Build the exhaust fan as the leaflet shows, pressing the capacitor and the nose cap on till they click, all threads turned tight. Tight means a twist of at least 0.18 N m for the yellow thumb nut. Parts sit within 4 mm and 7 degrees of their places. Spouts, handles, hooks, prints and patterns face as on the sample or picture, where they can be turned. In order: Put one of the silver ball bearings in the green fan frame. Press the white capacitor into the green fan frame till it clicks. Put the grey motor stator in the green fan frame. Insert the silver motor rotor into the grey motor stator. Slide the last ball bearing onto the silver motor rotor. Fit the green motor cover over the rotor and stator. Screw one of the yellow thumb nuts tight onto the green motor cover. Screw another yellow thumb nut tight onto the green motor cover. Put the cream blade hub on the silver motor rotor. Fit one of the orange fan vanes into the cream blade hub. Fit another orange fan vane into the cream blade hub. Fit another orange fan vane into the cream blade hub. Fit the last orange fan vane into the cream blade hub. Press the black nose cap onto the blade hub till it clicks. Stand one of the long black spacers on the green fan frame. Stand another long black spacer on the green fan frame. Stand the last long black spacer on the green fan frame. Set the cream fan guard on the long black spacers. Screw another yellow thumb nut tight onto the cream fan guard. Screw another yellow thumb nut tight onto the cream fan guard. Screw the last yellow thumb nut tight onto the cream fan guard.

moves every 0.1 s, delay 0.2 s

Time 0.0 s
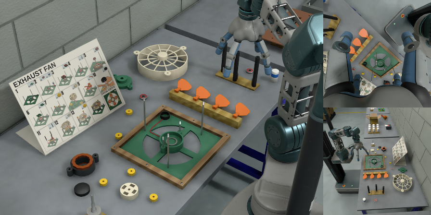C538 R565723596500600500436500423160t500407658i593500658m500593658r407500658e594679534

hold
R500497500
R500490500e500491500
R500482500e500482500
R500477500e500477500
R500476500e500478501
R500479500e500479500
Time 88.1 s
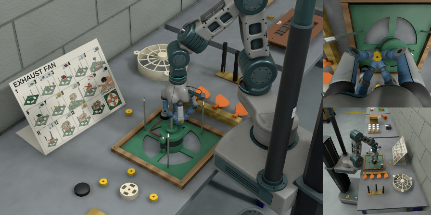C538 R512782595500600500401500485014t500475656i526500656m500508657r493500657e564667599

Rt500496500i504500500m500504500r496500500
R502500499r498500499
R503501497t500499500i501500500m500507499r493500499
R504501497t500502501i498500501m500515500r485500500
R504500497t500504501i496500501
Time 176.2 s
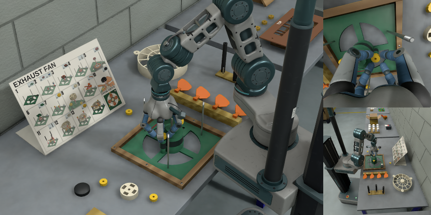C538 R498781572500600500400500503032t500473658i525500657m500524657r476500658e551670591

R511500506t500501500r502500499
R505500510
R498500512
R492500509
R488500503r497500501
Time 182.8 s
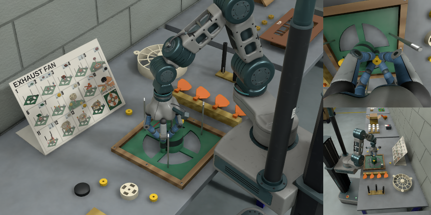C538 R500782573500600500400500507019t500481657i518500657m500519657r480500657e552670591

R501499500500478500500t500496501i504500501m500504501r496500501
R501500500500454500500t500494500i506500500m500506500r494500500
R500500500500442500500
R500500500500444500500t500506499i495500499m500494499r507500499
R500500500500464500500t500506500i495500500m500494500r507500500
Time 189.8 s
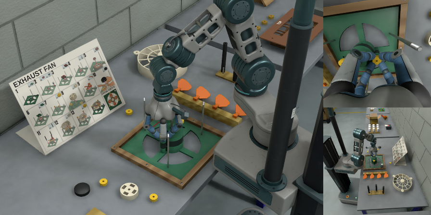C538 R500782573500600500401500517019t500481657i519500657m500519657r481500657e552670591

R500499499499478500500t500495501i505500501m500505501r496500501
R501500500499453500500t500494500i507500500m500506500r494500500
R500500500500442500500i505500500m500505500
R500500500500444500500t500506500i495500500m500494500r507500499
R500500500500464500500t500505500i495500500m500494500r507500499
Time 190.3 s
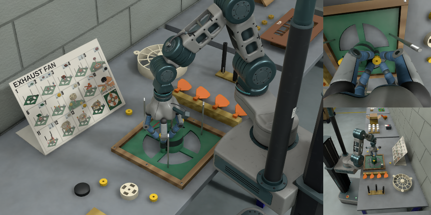C538 R500782573500600500401500484029t500475658i524500658m500524658r476500658e552670591

R500500500500490500500t500505500i495500500m500494500
R500500500500522500500t500502499i498500499m500498499
R500500500500547500500t500505497i494500497m500493496r508500496
R500500500500558500500t500509495i488500494m500487493r514500493
R500500500500556500500t500510495i486500493m500485492r516500492
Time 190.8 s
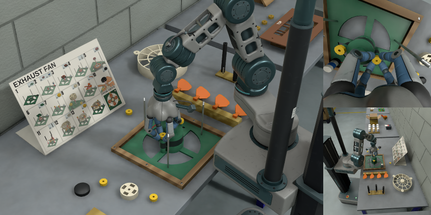C538 R500782573500600500406500465021t500479658i520500657m500519658r479500658e552670591

R501499500500536500500
R501499499500514500500
hold
hold
Rt500507497i491500496m500489495r512500495
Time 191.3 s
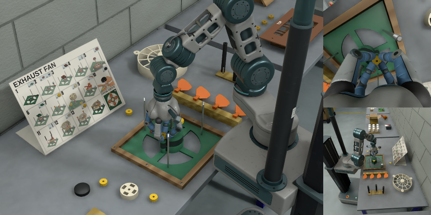C538 R500782573500600500404500529018t500481657i518500656m500518657r481500657e552670591

R500499500500496500500t500502499i497500498m500496498r504500498
R500499500500475500500t500499500i501500500m500501500r499500500
R500499500500453500500t500497500i503500500m500503500r497500500
R500499500500442500500t500496500i504500500m500504500r496500500
R500500500500444500500t500501500i499500500m500497499r503500499
R500500500500464500500t500506498i492500497m500491496r510500496
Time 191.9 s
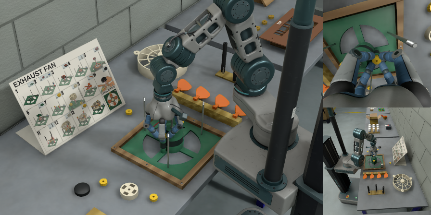C538 R500782573500600500400500495022t500479657i520500657m500520657r479500658e552670591

R500500500500490500500t500510497i486500495m500485494r516500494
R500500500500522500500t500509496i486500493m500485493r515500493e501504501
R500499500500547500500t500505498i491500496m500490496r510500496
R501499500500558500500t500506497i491500496r510500495
R500500500500556499500t500505498i492500497m500492496r508500496
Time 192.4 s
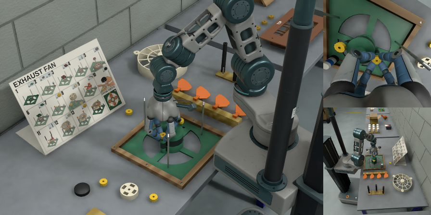C538 R500782573500600500410500457019t500480657i519500656m500518656r481500657e552670591

R501500499500536500500t500502500i497500499m500497499r503500499
R501500499500510500500t500499500i501500500m500501500r499500500
R501500499500478500500t500497500i503500500m500503500r497500500
R500500500500453500500t500497499
R500500500500442500500t500498500i503500500
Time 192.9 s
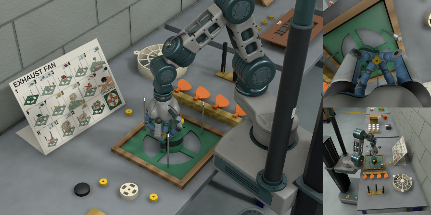C538 R500782573500600500404500527021t500479657i520500657m500519657r479500657e552670591

R500500500500444500500t500503501i497500501m500496500r505500500
R500500500500464500500t500503501i497500501r504500500
R500500500500490500500t500504500r504500500
R500500500500522500500t500501499i498500499m500499499r502500499
R500500500500547500500t500505497i493500496m500493496r508500496
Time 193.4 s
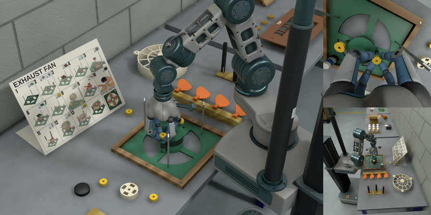C538 R500782572500600500416500446022t500478658i520500657m500519657r479500658e552670591

R500500500500558500500t500507496i489500494m500489494r512500494
R500500500500556500500t500506498i492500496m500491496r510500496
R501499500500536500500t500501500i498500499m500498499r503500499
R501499500500510500500t500498501i502500501m500502501r498500501
R501499500500478500500t500496500i504500500m500504500r496500500
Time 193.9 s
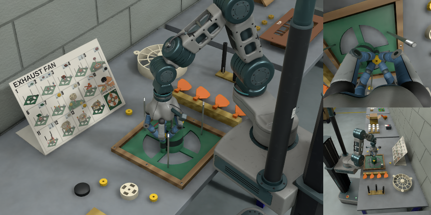C538 R500782573500600500403500524019t500480657i519500657m500518657r480500657e552670591

R500500499500453500500t500495500i505500500m500504500r495500500
R500500500500442500500t500497500i504500500m500503500
R500500500500444500500t500504501i496500501m500496501r505500500
R500500500500464500500t500504500i496500500m500496500r505500500
R500500500500490500500t500505500i495500500m500495500r506500500
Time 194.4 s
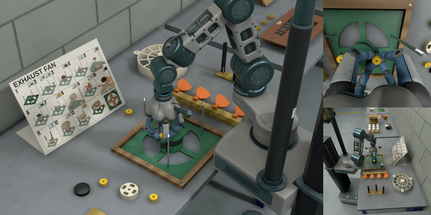C538 R500782572500600500407500464029t500475657i524500657m500523657r475500658e552670591

R500500500500522500500t500501499i498500499m500498499r502500499e501503501
R500500500500547500500t500504498i494500497m500494497r506500497
R500500500500558500500t500507497i490500495m500490495r511500495
R500500500500556499500i491500496m500491496r510500496
R500499500500536500500t500501500i498500499m500497499r503500499
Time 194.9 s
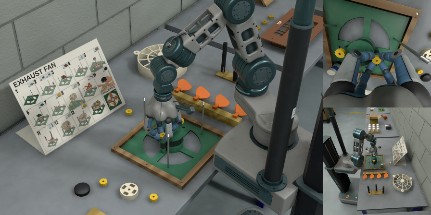C538 R500782573499600500403500476021t500479657i519500657m500519658r480500658e552670591

R500499500500510500500t500497501i502500501m500502501r498500501
R500500500500478500500t500495500i504500500m500504500r496500500
R500500500500453500500t500495500i505500500m500505500r495500500
R501500500500442500500t500497500
R501500500500444500500t500505500i496500500m500495500r506500499
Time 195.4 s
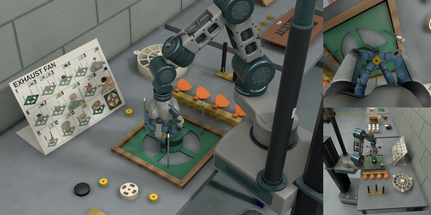C538 R500782573500600500401500515024t500478658i520500657m500520658r478500658e552670591

R500500500500464500500t500505500i496500500m500495500r506500499
R500500500500490500500t500505500m500495500r506500500
R500500500500522500500t500503500i498500500m500499500r501500500
R500500500500547500500t500504498i495500498m500494497r506500497
R500500500500559500500t500507496i489500495m500488494r512500494
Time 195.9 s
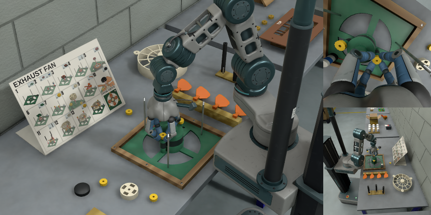C538 R500782573500600500416500446021t500479658i520500657m500519658r480500658e552670591

R500500499500556500500i490500495
R500499499500536500500t500502500i497500499m500497499r503500499
R500499500499510500500t500498501i503500501m500502501r498500501
R500499500499478500500t500496501i505500501m500504501r496500501
R500500500500453500500t500494500i506500500m500506500r494500500
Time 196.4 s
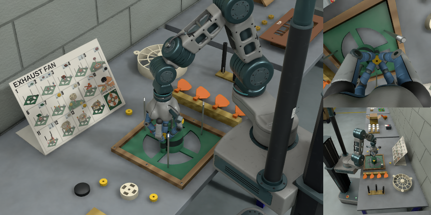C538 R500782573500600500404500528020t500480657i519500657m500519658r480500658e552670591

R500500499500442500500m500506500
R500500499500444500500t500506500i495500500m500495499r506500499e501504501
R500500500500464500500t500506499i495500500m500494499r506500499
R501500501500490500500t500506499
R500500500500522500500t500502499m500499499
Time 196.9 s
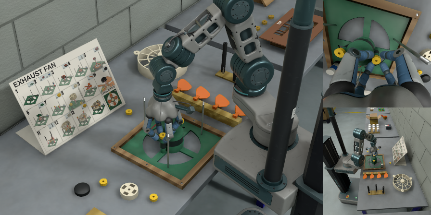C538 R500782572500600500411500455029t500476658i524500657m500524658r476500658e552670591

R500500500500547500500t500505498i494500497m500494497r508500497
R500500500500558500500t500508496i489500494m500489494r512500494
R500500500500556500500t500511495i486500493m500485493r516500492
R500499500500536500500
R500499499500514500500t500509496
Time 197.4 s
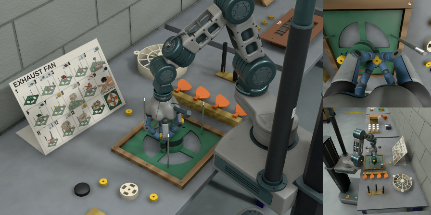C538 R500782573500600500400500507019t500481657i518500656m500519657r481500657e552670591

Rt500508497i490500495m500489495r512500494
Rt500506497i492500496m500491496r510500495
Rt500505498i493500497m500493497r508500496
Rt500502499i498500499m500497499r503500499
R500499500500496500500t500499500i501500500m500501500r499500500
R500500500500476500500t500497500i503500500m500503500r497500500
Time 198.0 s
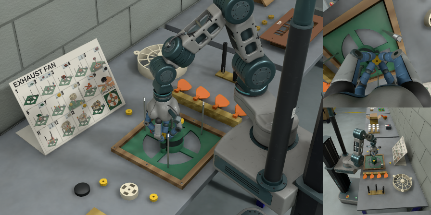C538 R500782573500600500404500529019t500481657i519500657m500519657r480500657e552670591

R500500500500454500500t500496500i504500500m500504500r496500500
R500500500500442500500
R500500500500444500500t500504500i497500501m500496500r505500500
R501500500500464500500t500505500i497500501m500496500r505500500
R501500500500490500500t500505500i496500500m500496500r505500500
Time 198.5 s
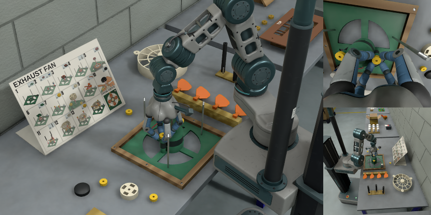C538 R500782572500600500407500464027t500476657i522500657m500523657r476500658e552670591

R500500500500522500500t500501499m500499499r503500499
R500500500500547500500t500505497i493500496m500493496r509500495
R500500500500558500500t500508495i488500493m500487493r514500492
R500500500500556500500t500507497i489500495m500489495r512500494
R500499500500536500500t500502500i497500499m500497499r503500499
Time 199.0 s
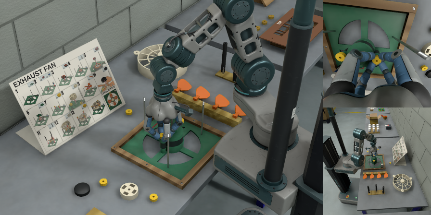C538 R500782573500600500401500486020t500480657i519500657m500519657r480500657e552670591

R500499500500510500500t500498501i502500501m500502501r498500501
R500499500500478500500t500496501i504500501m500504501r496500501
R500500500500453500500t500494500i506500500m500506500r495500500
R500500500500442500500
R500500500500444500500t500506500i495500500m500495500r506500500
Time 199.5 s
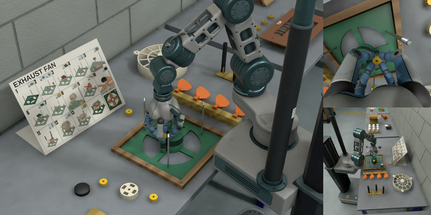C538 R500782573500600500400500506025t500478658i521500657m500521657r478500658e552670591

R500500500500464500500t500505500i496500500m500496500r506500500
R500500500500490500500t500505500i495500500m500496500
R500500500500522500500i499500500r502500499e501503501
R500500500500547500500t500505497i494500497m500494497r508500496
R500500500500558500500t500509495i488500494m500489494r513500493
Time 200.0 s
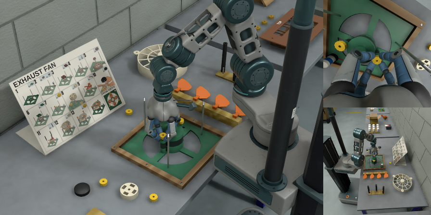C538 R500782573500600500414500449022t500479658i520500658m500520657r480500658e552670591

R500500499500556500500t500508496i489500494m500490495r512500494
R500499499500536500500t500501500i497500499m500497499r503500499
R500499499500510500500t500497501i503500501m500502501r498500501
R500499499500478500500t500495501i505500501m500505501r496500501
R500500499500453500500t500494500i506500500m500506500r494500500
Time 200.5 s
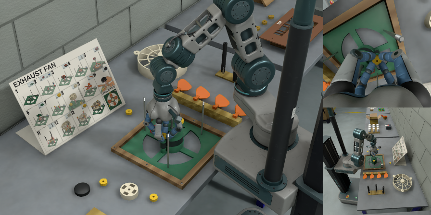C538 R500782573500600500404500528020t500480657i519500657m500519657r480500658e552670591

R500500500500442500500i505500500
R500500501500444500500t500506500i495500500m500496500r507500499
R501500501500464500500t500505500i495500500m500496500r506500499
R501500500500490500500t500505500i495500500r506500500
R500500500500522500500t500501500i495500500m500496501r501500500
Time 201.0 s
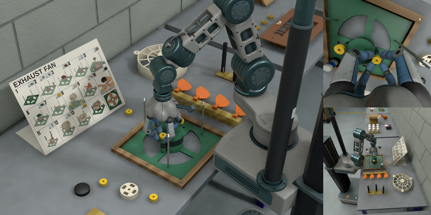C538 R500782573500600500414500449026t500478658i522500658m500523657r478500658e552670591

R500500500500547500500m500496501
R500500500500559500500t500503499i497500499m500498499r505500498
R500500500500557500500t500504498i496500497m500497497r506500497
R500500500500536500500t500501499i499500499m500499499r502500499
R500500500500510500500t500498500i502500500m500501500r498500500
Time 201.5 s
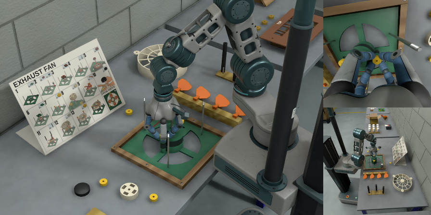C538 R500782573500600500400500508021t500480658i519500658m500520658r479500658e552670591

R500500500500478500500t500496500i504500500m500504500r496500500e502503502
R500500500500453500500t500494500i506500500m500505500r494500500
R501500500500442500500t500496500i506500500m500505500
R500500499500444500500t500505500i494500500m500495500r506500499
R499500500500464500500t500505500i494500500m500495500r507500499
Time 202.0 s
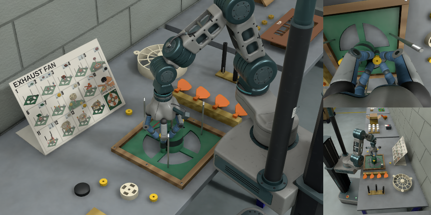C538 R500782573500600500401500484030t500475658i524500658m500524657r475500658e552671591

R500499501500490500500t500506500m500495500
R500500500500522500500t500501499i498500499m500499499r501500499
R500500500500547500500t500504498i493500496m500494497r506500497
R500500500500558500500t500508496i487500493m500489494r512500494
R500500500500556500500t500507497i489500495m500490495r511500495
